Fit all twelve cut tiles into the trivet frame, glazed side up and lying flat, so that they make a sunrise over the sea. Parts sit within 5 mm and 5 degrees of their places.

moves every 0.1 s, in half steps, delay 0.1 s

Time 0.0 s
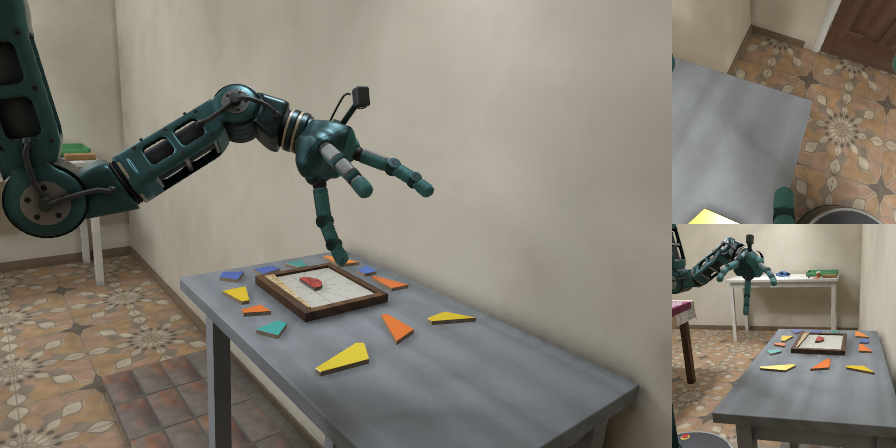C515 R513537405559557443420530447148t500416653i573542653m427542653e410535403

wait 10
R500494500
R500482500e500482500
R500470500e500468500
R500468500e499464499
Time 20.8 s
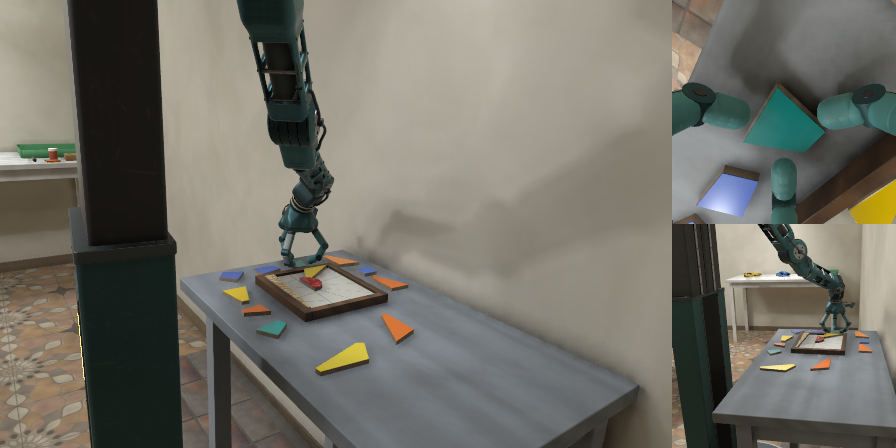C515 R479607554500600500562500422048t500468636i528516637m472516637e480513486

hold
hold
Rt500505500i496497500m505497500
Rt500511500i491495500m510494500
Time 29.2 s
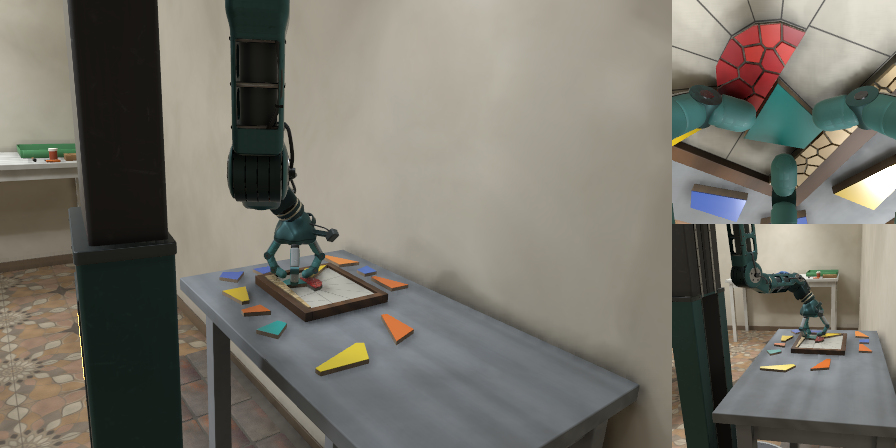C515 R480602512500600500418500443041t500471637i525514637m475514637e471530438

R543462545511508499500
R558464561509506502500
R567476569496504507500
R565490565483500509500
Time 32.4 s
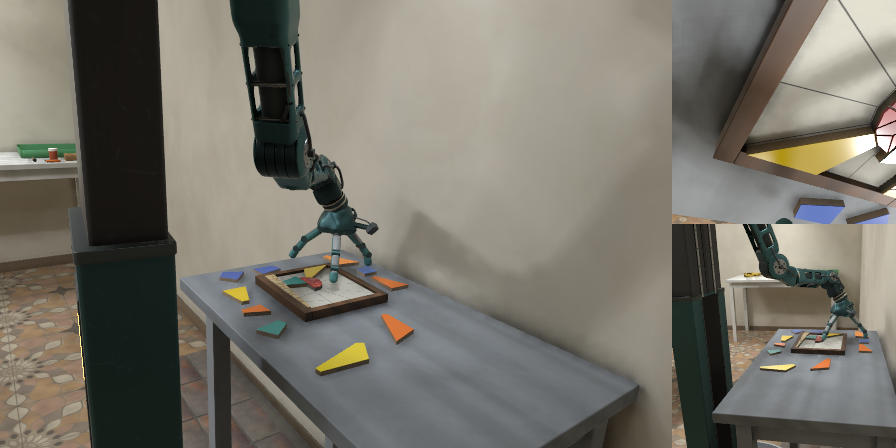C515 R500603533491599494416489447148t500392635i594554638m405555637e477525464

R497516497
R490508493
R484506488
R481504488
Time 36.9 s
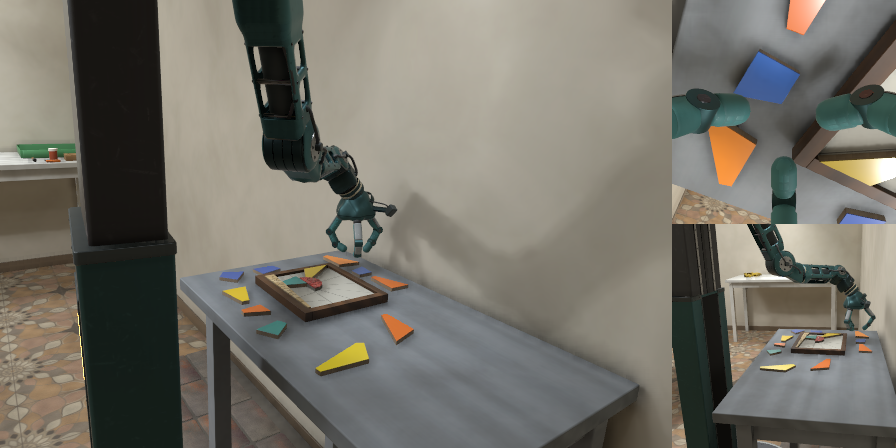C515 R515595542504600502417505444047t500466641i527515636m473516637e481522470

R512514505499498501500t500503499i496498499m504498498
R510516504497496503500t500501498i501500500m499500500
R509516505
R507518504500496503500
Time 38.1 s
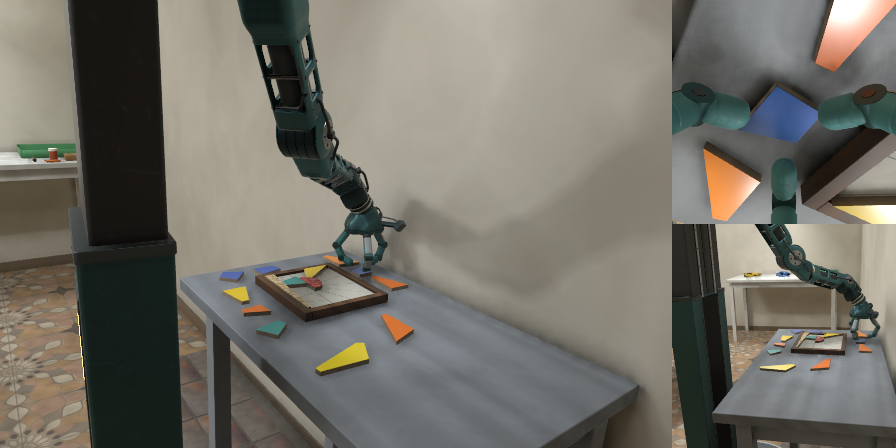C515 R520604544500600500422500438048t500467636i528516636m472516636e486518477

R500500500
hold
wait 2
R500498497
hold
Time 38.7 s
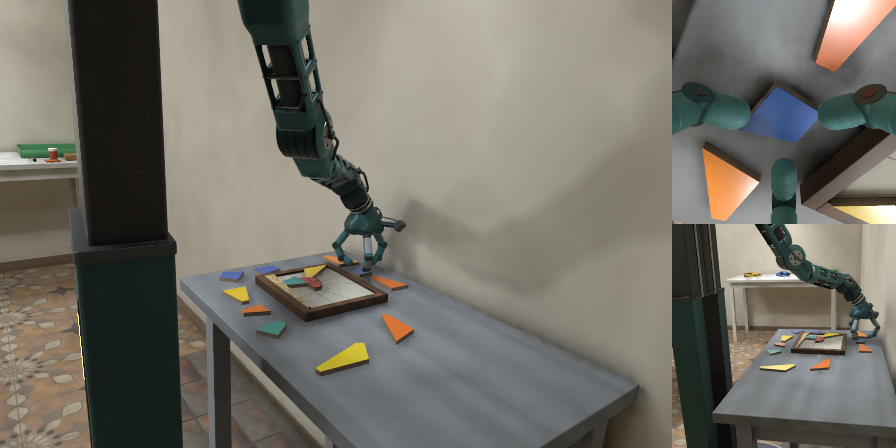C515 R520604544500600500422500437048t500467636i528516636m472516636e486518477

hold
hold
R500508500
R500514500
R501518501
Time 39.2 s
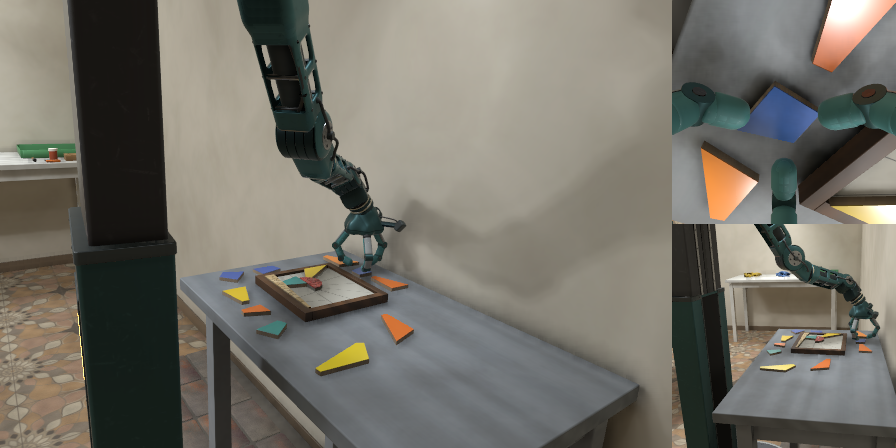C515 R520605544500600500422500437048t500467636i528516636m472516636e486518477

R500516503
hold
hold
R500500500
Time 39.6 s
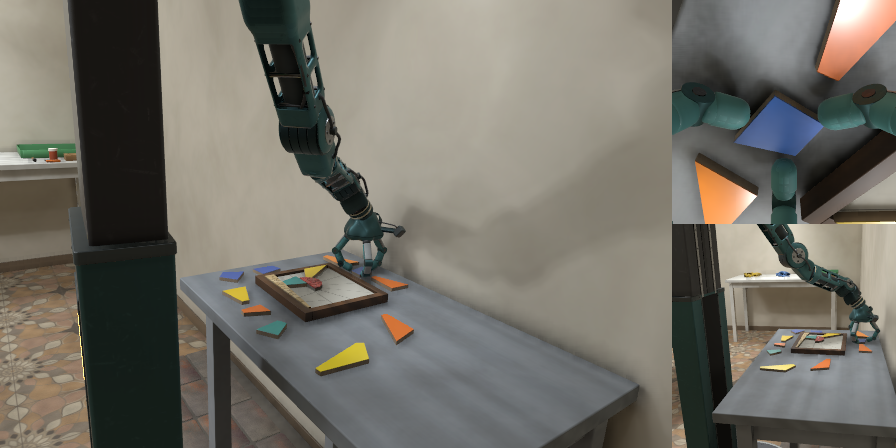C515 R520608544500600500422500437048t500467636i528516636m472516636e487516480

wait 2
Rt500503500i498499500m502499500
Rt500508500i496497500m504498500
Rt500509500
Rt500505500i496498500m504498500
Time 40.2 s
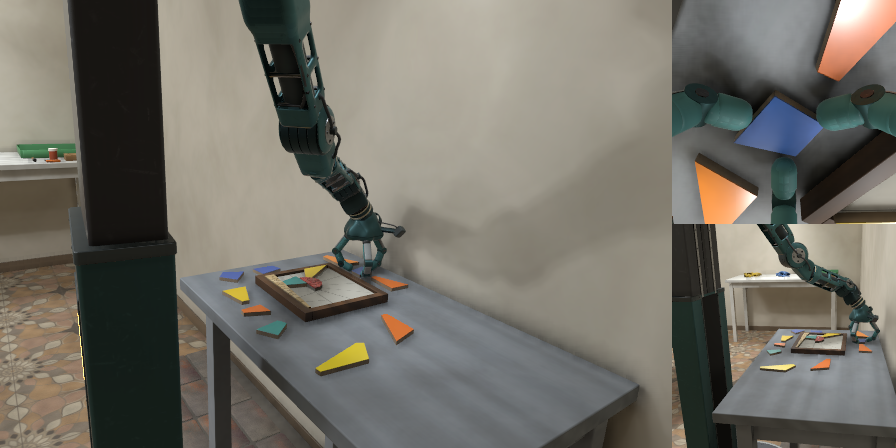C515 R520608544500600500422500437044t500471636i527515636m473515636e487516480

Rt500503500i496498500m504498500
Ri499499500m501499500
Rt500500499i498499499m503499499
Rt500501498i496497497m505497497
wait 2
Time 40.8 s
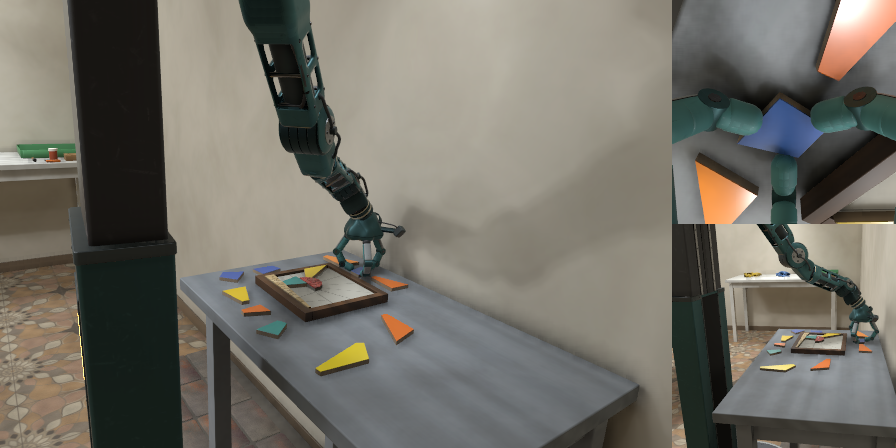C515 R520608544500600500422500437037t500476636i524514636m476514637e487516480

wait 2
R500494500
R500488500501502501500
R499478501506516503500
R496468504513532504500
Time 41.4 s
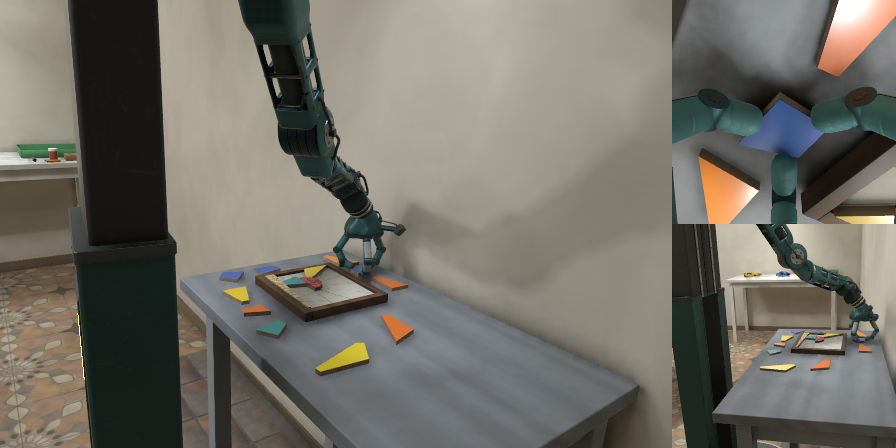C515 R520606544500600501421500439037t500476636i524514636m476514637e487517479

R492454509522548506500
R488448508530558509500
R485450505537562510500
R480456501540560512500t500501500
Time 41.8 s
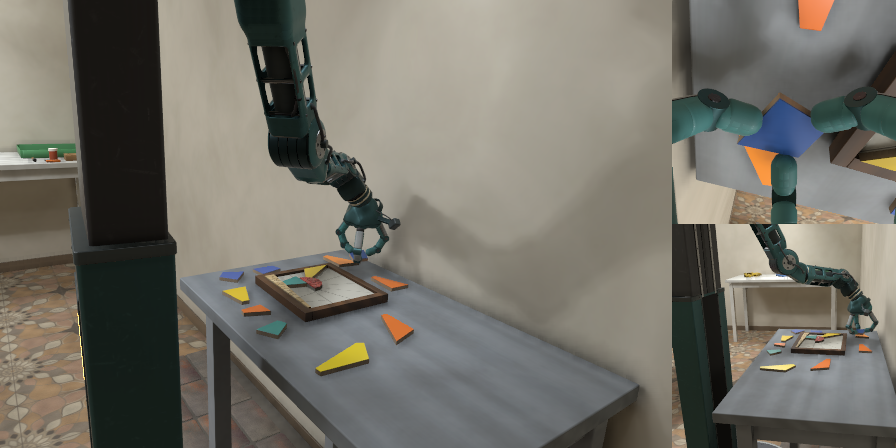C515 R518597546498598519404504471037t500476636i524514636m476514637e483521471

R477462495543558515500
R473468494545556519500
R467474489544556524500
R463480488542556528500
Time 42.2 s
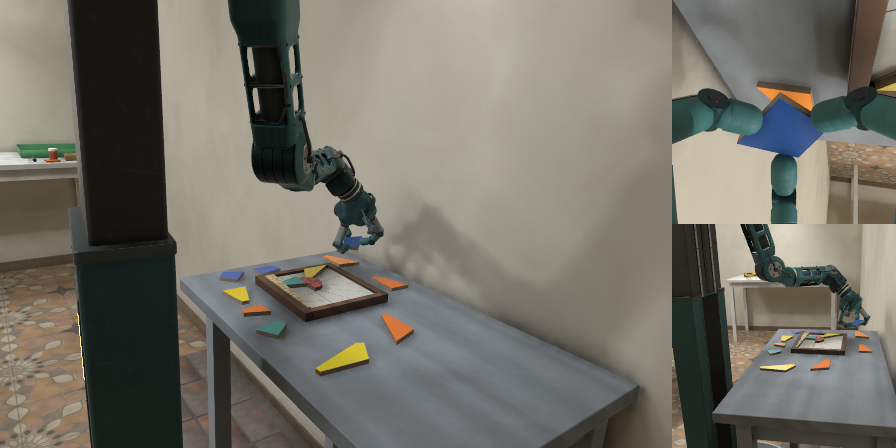C515 R513589546501587549401495512037t500476636i524514636m476514637e478527459

R458486483540558531500
R455492481534558534500
R452496481529558537500
R451498482522558541500
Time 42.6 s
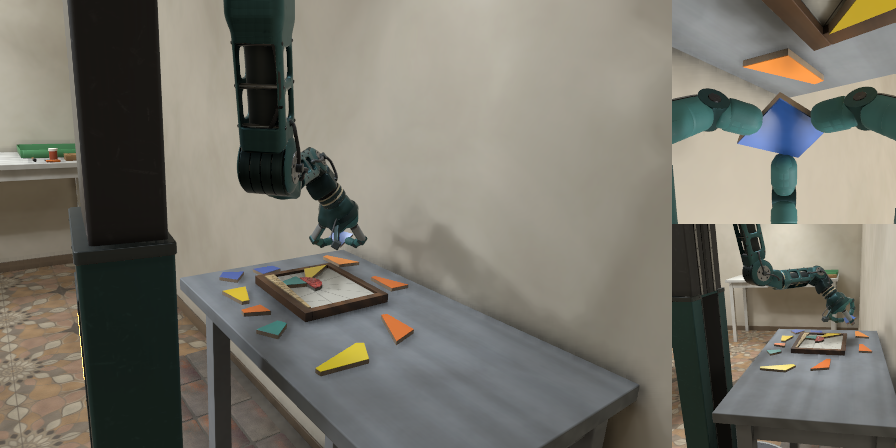C515 R504586543508573568418466546037t500476636i524514636m476514637e474529448

R450500484515560543500
R448502485508562545500
R450504487502562545500
R450504487495560544500
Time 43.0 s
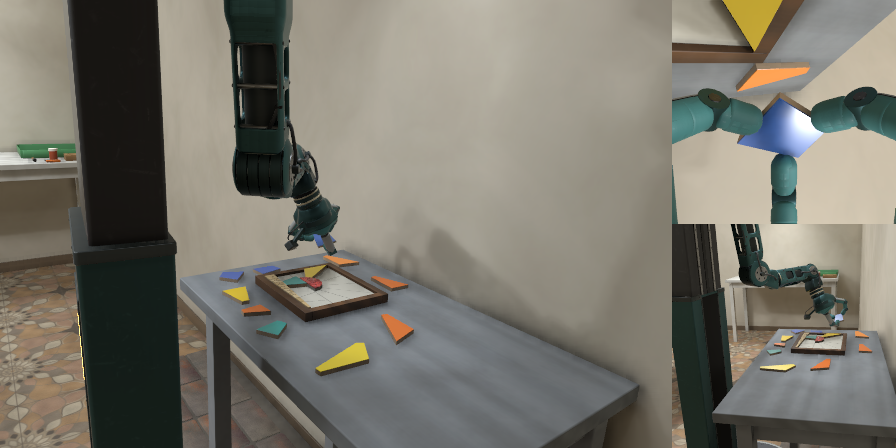C515 R493586539518570569459441570037t500476636i524514636m476514637e472530446

R450504484488560543500
R451506482483562542500
R458510481479562541500
R462514479475560539500
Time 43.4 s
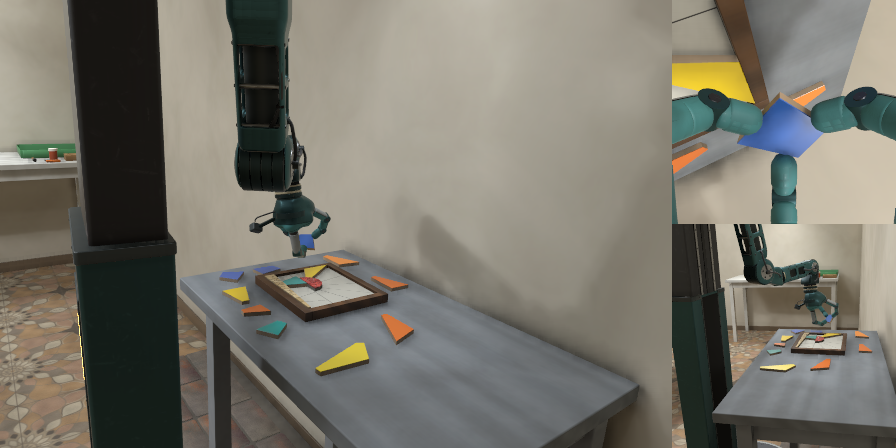C515 R483587535523581553512443582037t500476636i524514636m476514637e471529452

R466520475471558538500
R470528470465558536500
R480534466462556536500
R486538462460550534500
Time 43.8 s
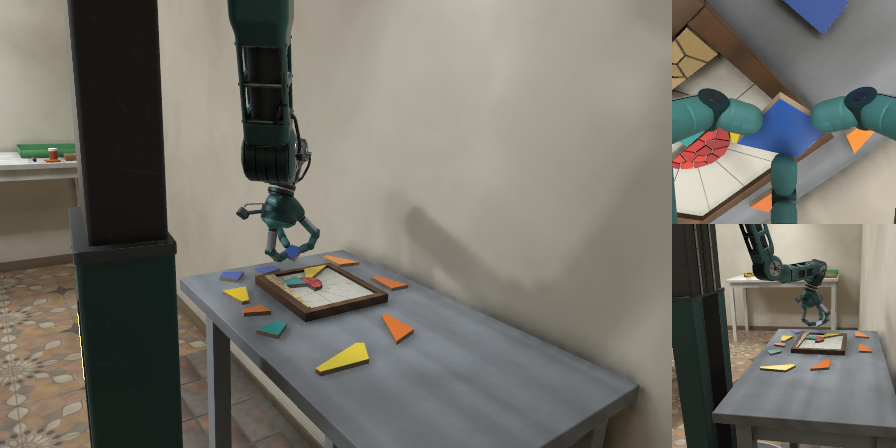C515 R476593528516596525558471576037t500476636i524514636m476514637e473526461

R491534465466538528500
R496526472475526521500
R499514483488514513500
Rm505497497
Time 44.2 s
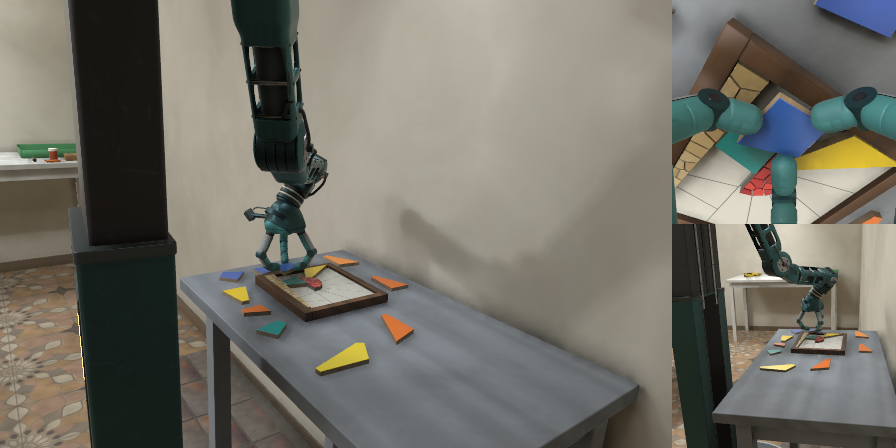C515 R474599521501600501578499562037t500476636i524514636m476514637e476523469

hold
hold
R499506499500498500500
R497510494499496501500
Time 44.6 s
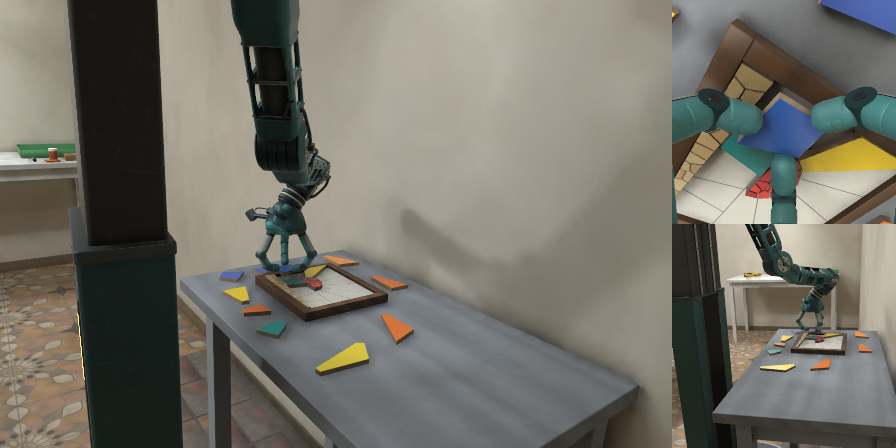C515 R474599521500600500579500562037t500476636i524514636m476514637e477523469

R497510497
R499508499
R500508500
R499510499
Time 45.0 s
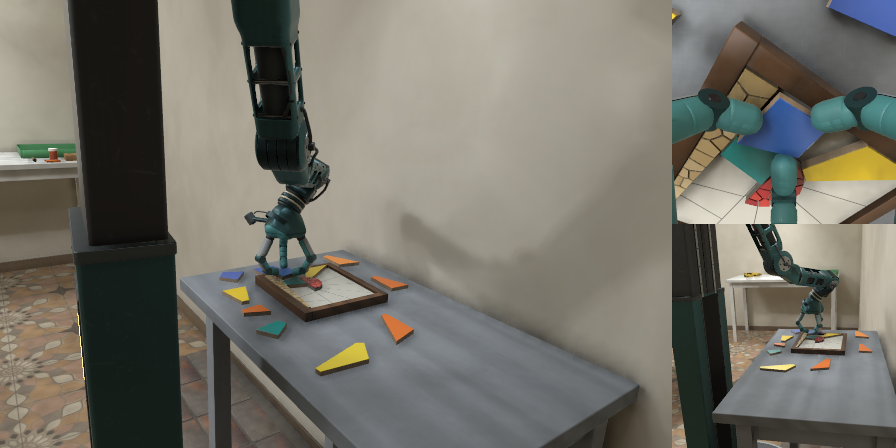C515 R473602520499600500578501563037t500476636i524514636m476514637e477523470

R500506500
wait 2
R500500500
Rt500501500i497498498m504498498
Rt500501500i499499499m501499499
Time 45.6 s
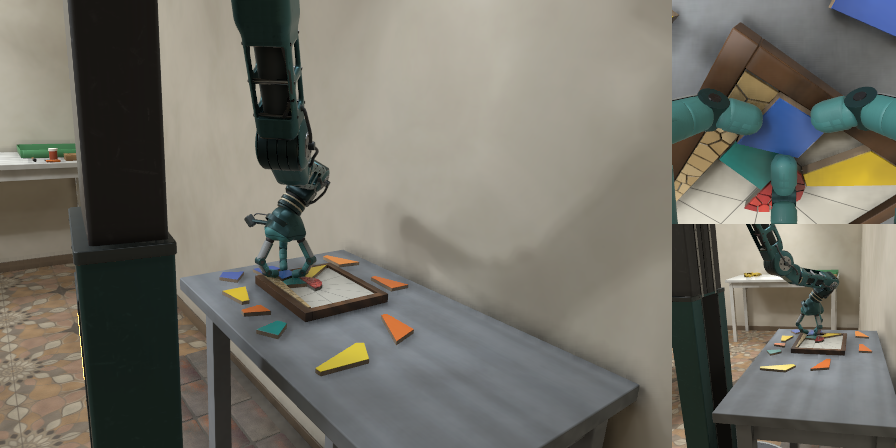C515 R473603520499600500578501563037t500476636i524514636m476514637e477522470

Rt500499500i501500500m499500500
Rt500498500i501501500m499501500
Rt500497500i502501500m498501500
Rt500495500i502501500m498501500
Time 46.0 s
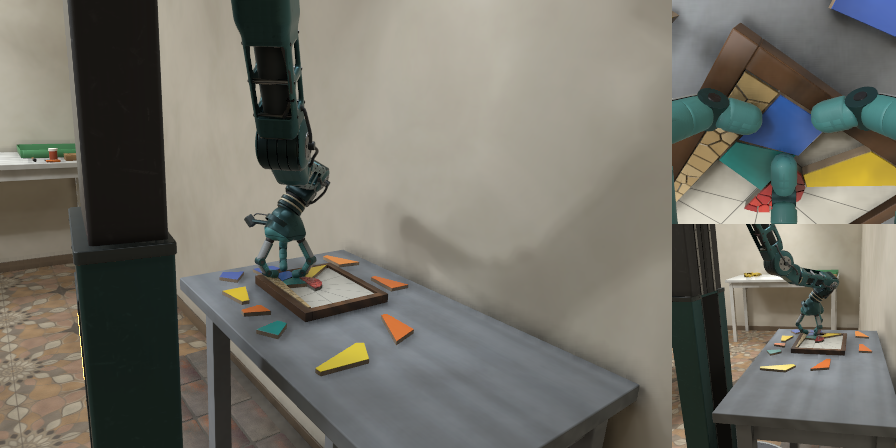C515 R473603520499600500578501563038t500475636i524514636m476514637e477522470

hold
hold
hold
Rt500499500
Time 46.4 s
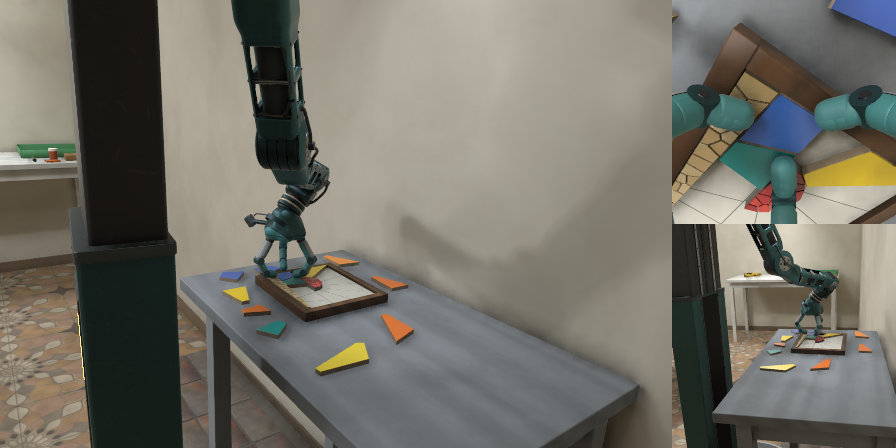C515 R473603520499600500578501563044t500470636i526515636m474515637e477522470

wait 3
R500496500t500498500i502501500m498501500
R500492500503502500500
R497486506512510505500
R493480510523520513500
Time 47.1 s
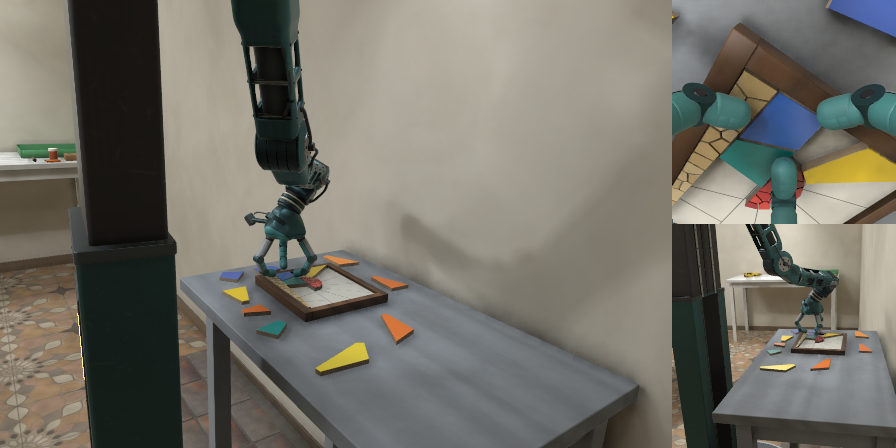C515 R473602521499600501579500562047t500468636i528516636m472516637e477523470

R488472516536530517500
R481468518548540519500
R474464520552546517500
R468464520550550516500
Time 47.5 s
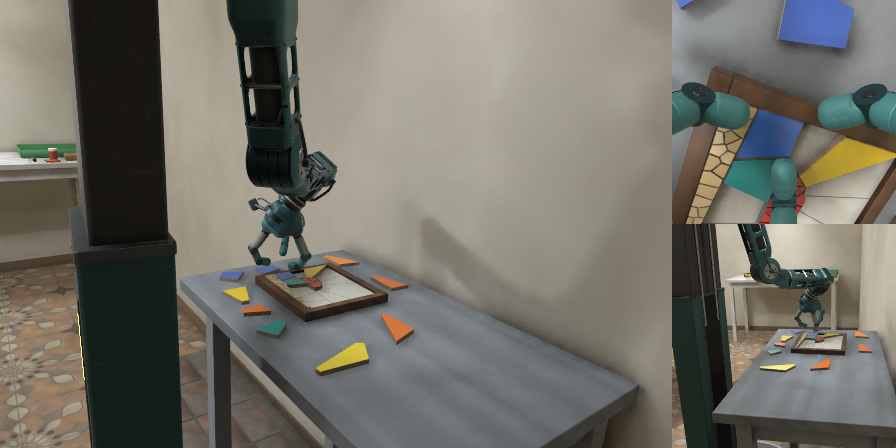C515 R470596525491595530591496541048t500468636i528516636m472516637e476528455

R460464520544554514500
R456468519536556517500
R453476516522558520500
R454488512507560525500
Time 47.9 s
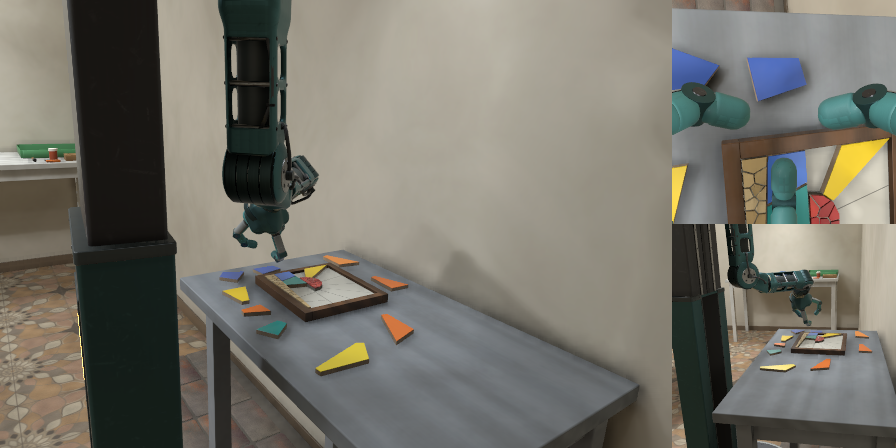C515 R462588530499582557600500502048t500468636i528516636m472516637e471530434

R452502508493558529500
R454514506481554529500
R456524506473550530500
R459532503466548528500
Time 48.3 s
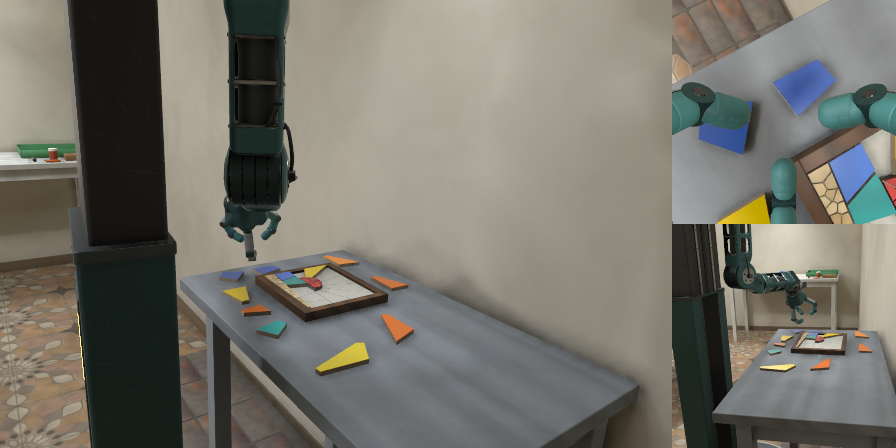C515 R453589531505586550590517461048t500468636i528516636m472516637e472530430

R465536500461546524500
R467540497460546520500
R470544494458548516500
R474542493458548513500
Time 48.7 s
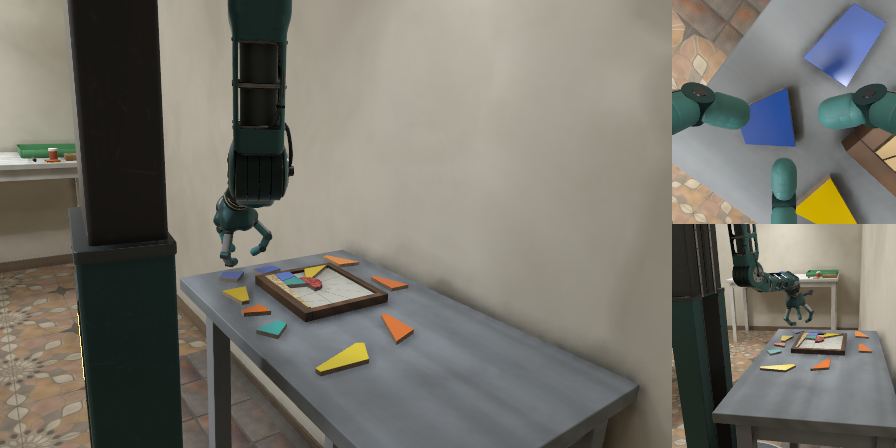C515 R445597530503597523569515429048t500468636i528516636m472516637e470530440

R478534494466540510500
R483524495476530505500
R490514496487518502500
hold
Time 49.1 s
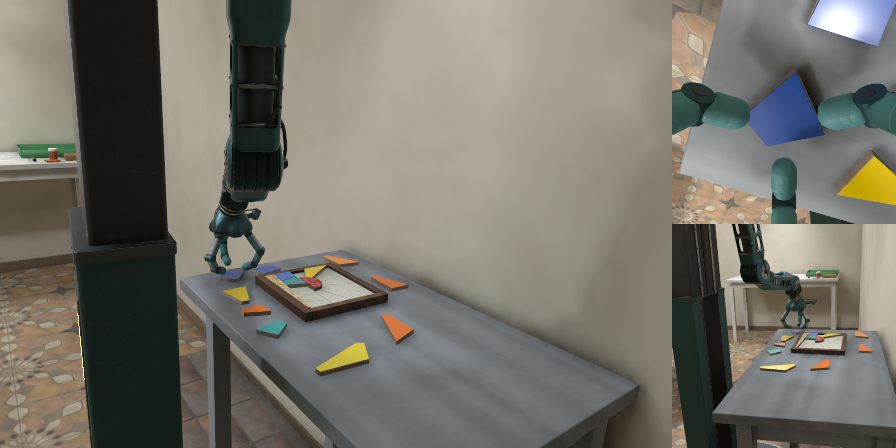C515 R441604529500600501548501412048t500468636i528516636m472516637e467529451

hold
hold
R501506499
R501514499
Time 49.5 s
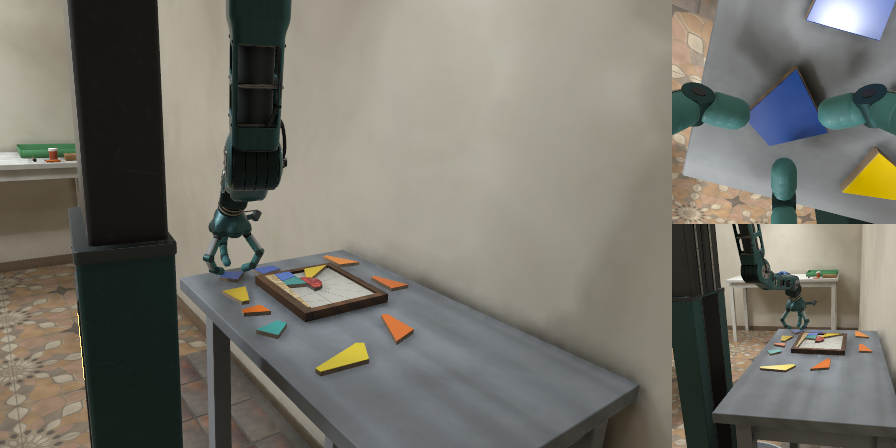C515 R441604529500600501546500411048t500468636i528516636m472516637e467528452

R501518499
R500516500
R500510500
hold
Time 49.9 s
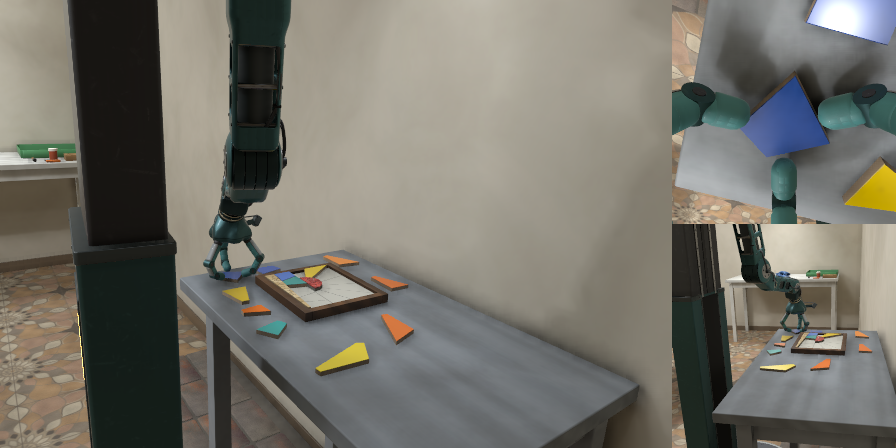C515 R441608528500600500546500411048t500468636i528516636m472516637e466528452

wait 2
Rt500505500i495497500m504498500
hold
Rm504498500
Ri499499500
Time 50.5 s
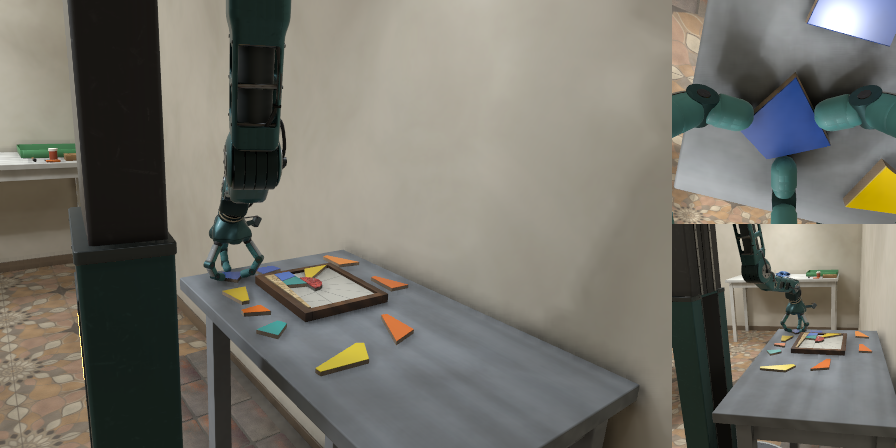C515 R441608528500600501546500411042t500471636i525515636m474515637e466528453

Rt500502499i497499499m503498498
Rt500504498i496497498m505497497
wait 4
R500496500
R500488500500498500500
R504476501504484496500
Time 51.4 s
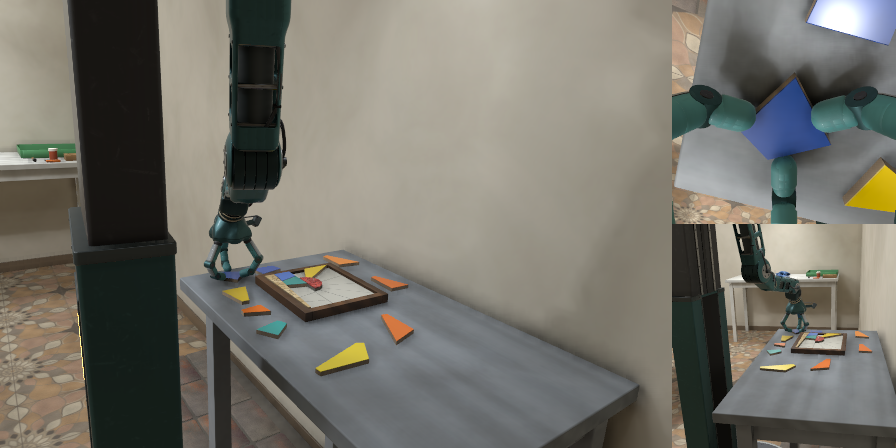C515 R441607528500600500546500411041t500471637i524514636m475515637e466528452

R510464501511470491500
R515454498518454486500
R518446498523444483500
R520446496527440479500
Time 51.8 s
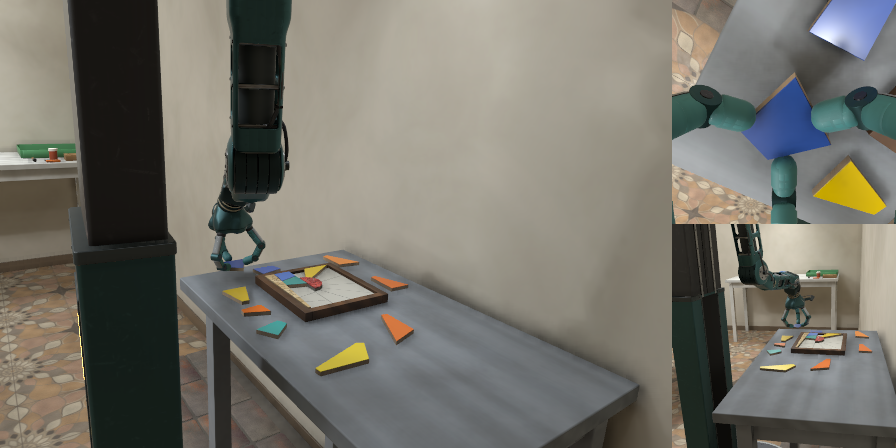C515 R444599529506599511567504426041t500471637i524514636m475515637e468529448

R522452496530440476500
R524458495530440473500
R525464493528440472500
R526470489527440470500
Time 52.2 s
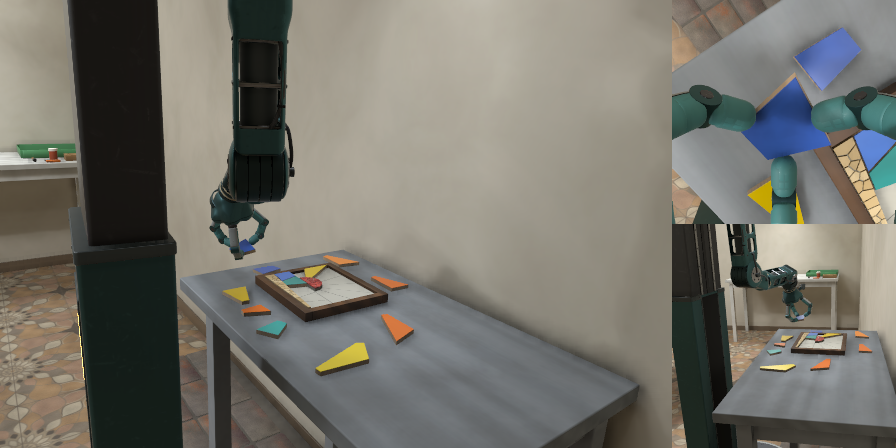C515 R448589528513592536592502462041t500471637i524514636m475515637e471530438

R528474487527442468500
R529480486525442466500
R528486485522440464500
R527492482518440462500
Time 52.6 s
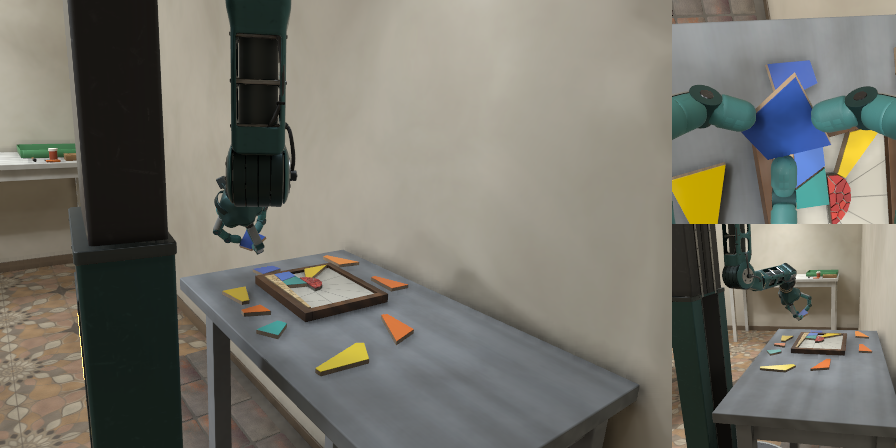C515 R454584526513581558599483502041t500471637i524514636m475515637e472530429

R527496479515440460500
R529500480511440458500
R530502479508438459500
R530506479502438459500
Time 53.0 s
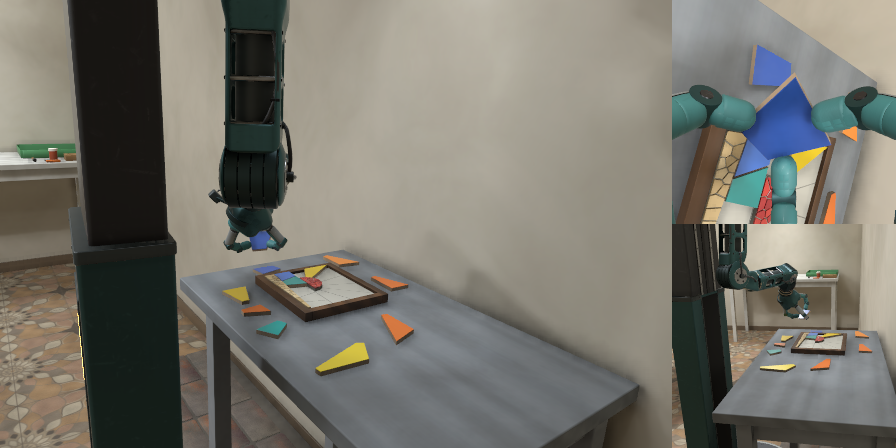C515 R460583522506571570580455539041t500471637i524514636m475515637e472529423

R532508477498438458500
R532508480495438458500
R533508479491438459500
R532508480485440460500
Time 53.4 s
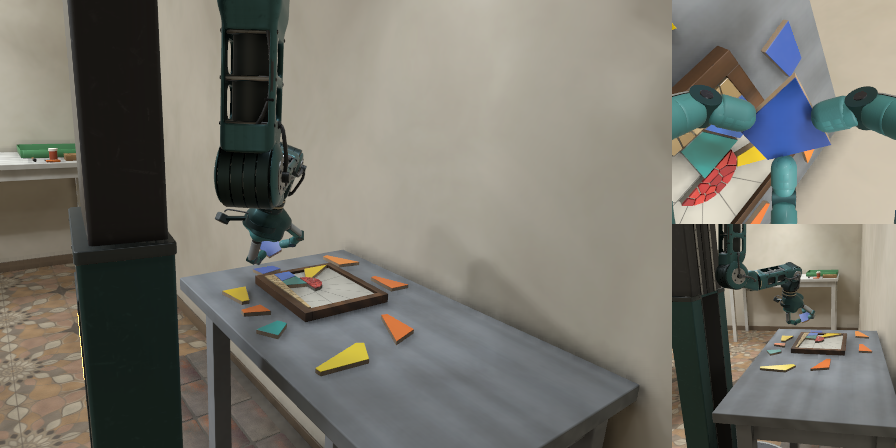C515 R466585517495572570539437568041t500471637i524514636m475515637e470529423

R532508480483440460500
R532512480478440461500
R533514479476440464500
R532516480470438467500
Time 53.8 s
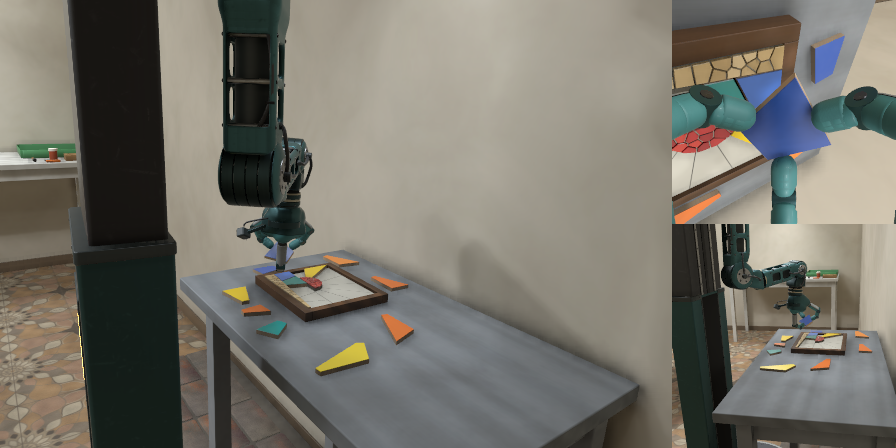C515 R473587512488582555488444582041t500471637i524514636m475515637e471530428

R529518480467440467500
R527522482465440470500
R527526482463440472500
R526530483463440475500
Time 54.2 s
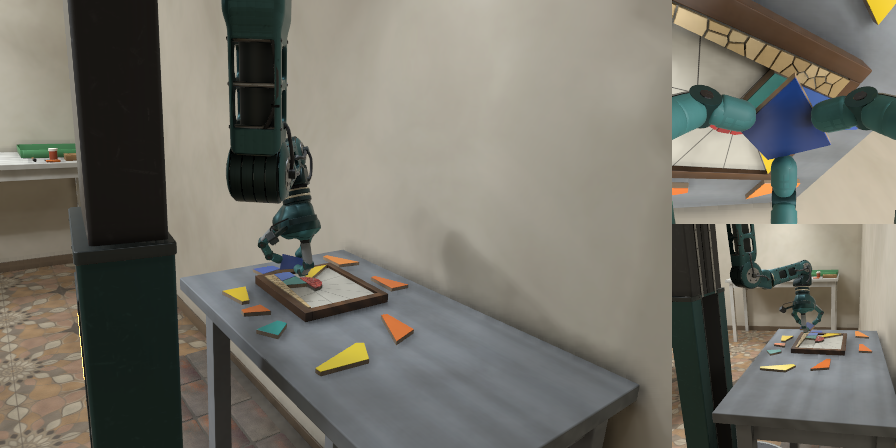C515 R479592507489595529443470576041t500471637i524514636m475515637e471530437

R525534482465442476500
R519530485469452480500
R512524490478464485500
R505512494490480493500
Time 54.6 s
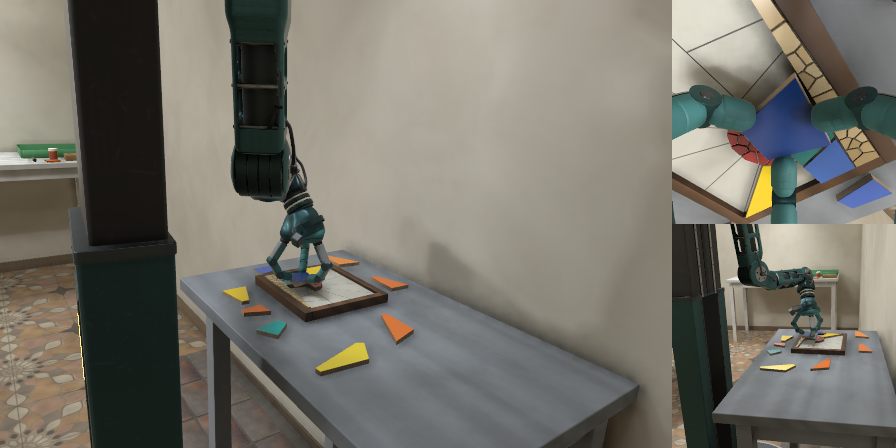C515 R484598503498600503415497553041t500471637i524514636m475515637e471530445

R503504497
hold
R500500500
hold
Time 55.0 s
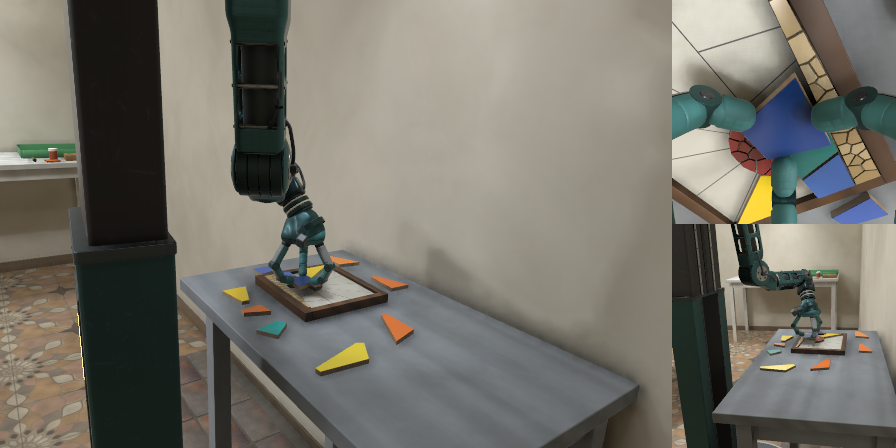C515 R485599503500600500412500548041t500471637i524514636m475515637e471530446

R499504499499502499500
R499508499497504500500
R500510500
R500508500
R500508500
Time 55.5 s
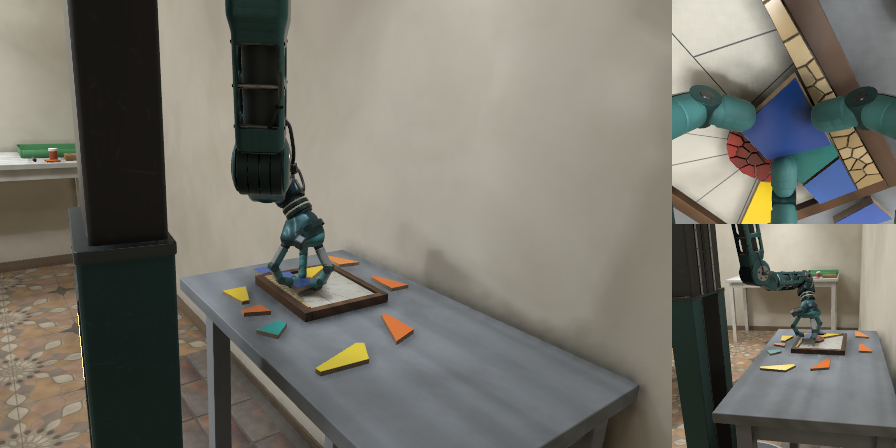C515 R485601502500600499413500549041t500471637i524514636m475515637e471529447

R500510500i497498498m504496497
Rm504496497
Rm504496497
Ri497498499m504496498
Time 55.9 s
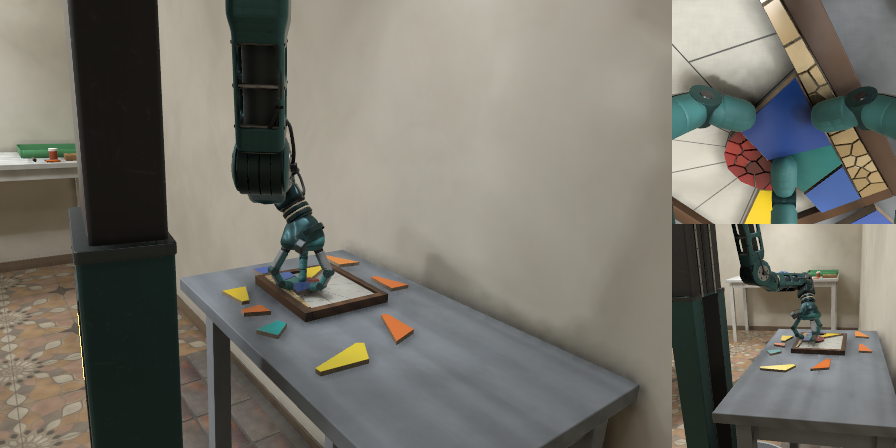C515 R485603502500600499413500549041t500471637i524514636m474515637e471529448

R500500500m504496498
Rt500503498i498499499m503497498
Rt500501499i499500499m501499499
Rt500499500i501500500m499500500
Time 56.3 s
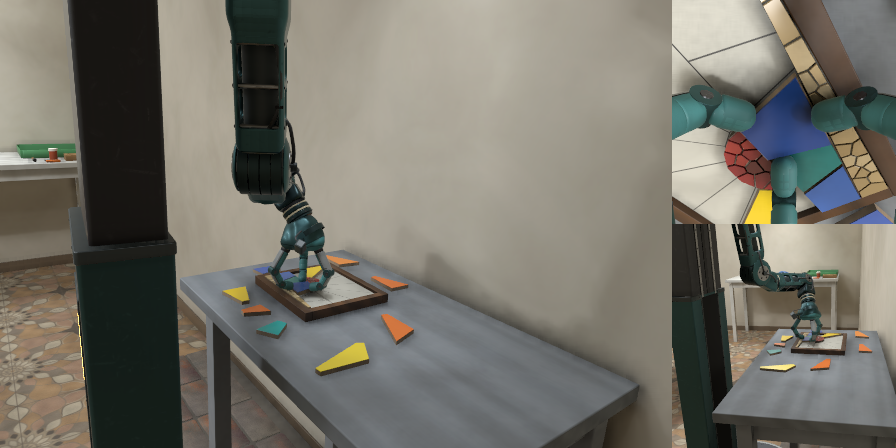C515 R485603502500600499413500549041t500471637i524514637m474515637e471529448

Rt500498500i501501500m499501500
Rt500497500i502501500m498501500
Rt500497500i503502500m498501500
hold
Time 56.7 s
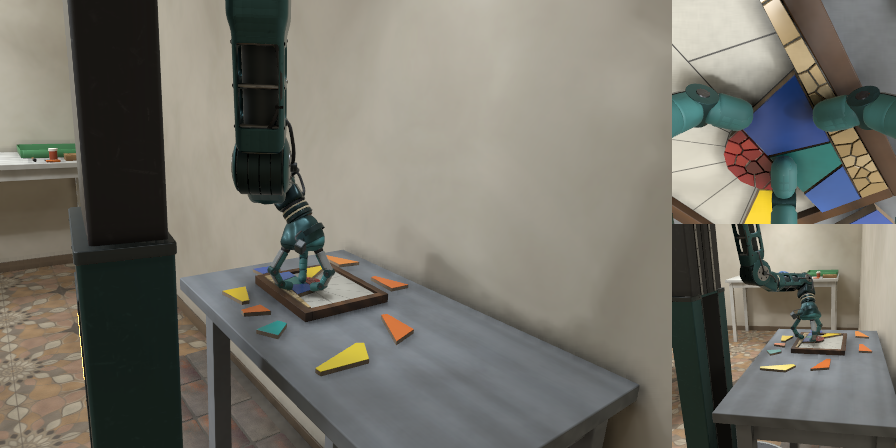C515 R485603502500600499413500549044t500469637i526515636m473515637e471529448

hold
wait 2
R500496500
R499490499501498499500
R497480489508496494500
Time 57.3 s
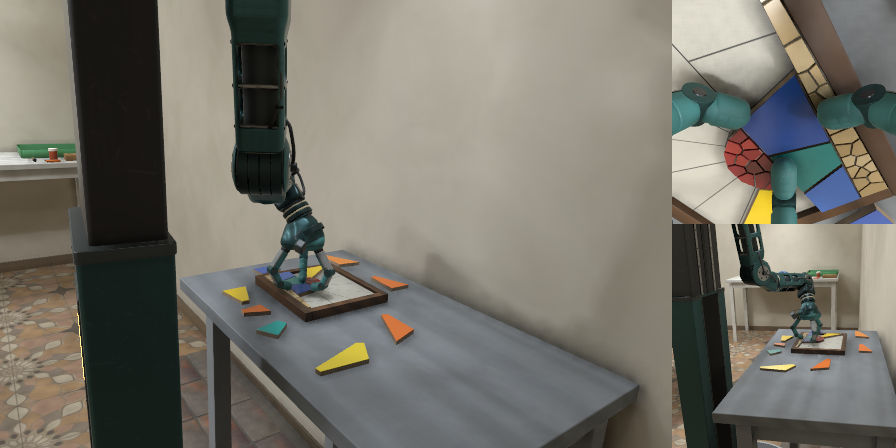C515 R485602502500600499413500549048t500468637i528516636m472516637e471529448

R493472475518494489500
R487464455529488486500
R483460441536482484500
R481468423532474489500
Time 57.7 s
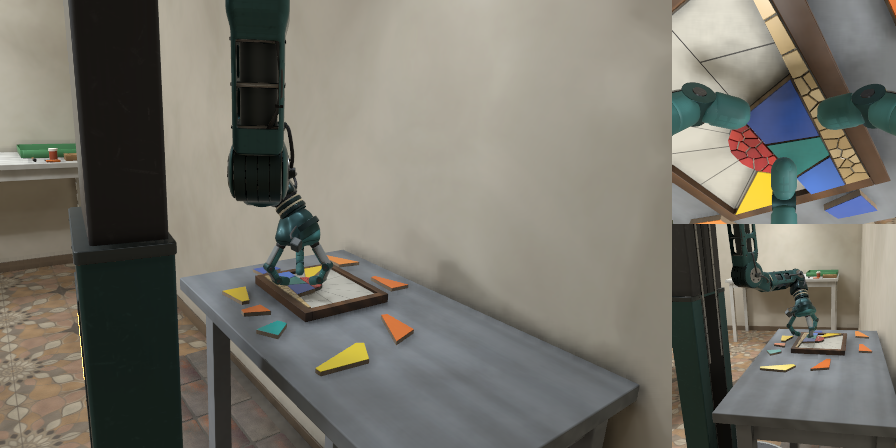C515 R483597498506599511411501545048t500468637i528516636m472516637e471530435

R479482413522466496500
R480502406504460501500
R480518406486458503500
R479538410470460503500
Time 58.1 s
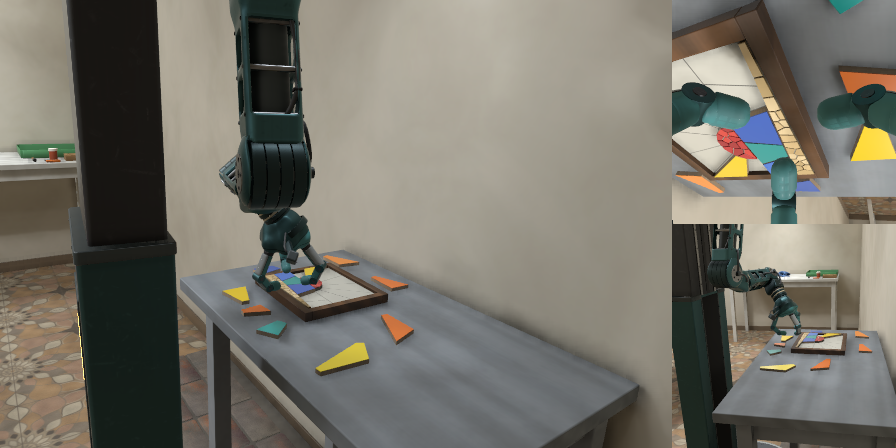C515 R479593481506596528403499523048t500468637i528516636m472516637e481525409

R479550422463464502500
R484548437465472500500
R488536457473482500500
R493520478486490501500
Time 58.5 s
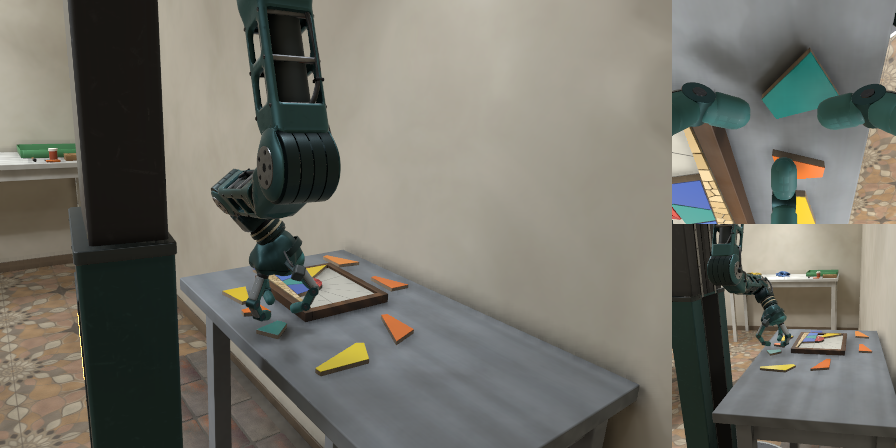C515 R475602464500600507400501498048t500468637i528516636m472516637e488523406

hold
hold
hold
R500508500
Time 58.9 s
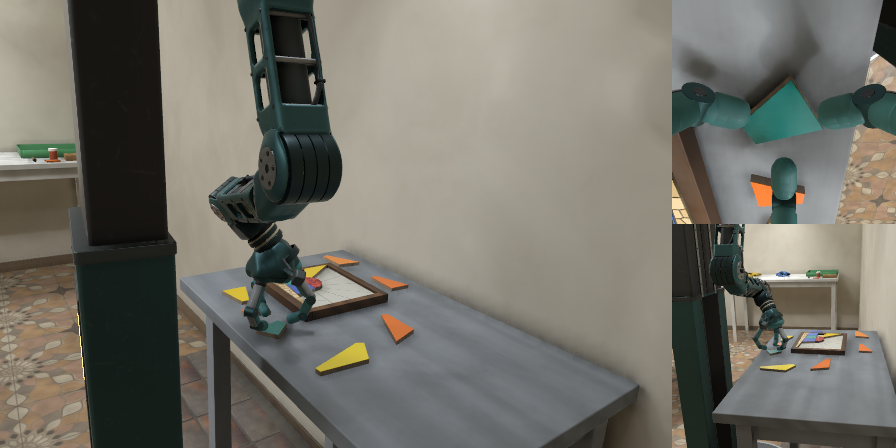C515 R474604461500600501400500493048t500468637i528516636m472516637e488523407

R500516500
R500520500
R499516501500502500500
R500510500
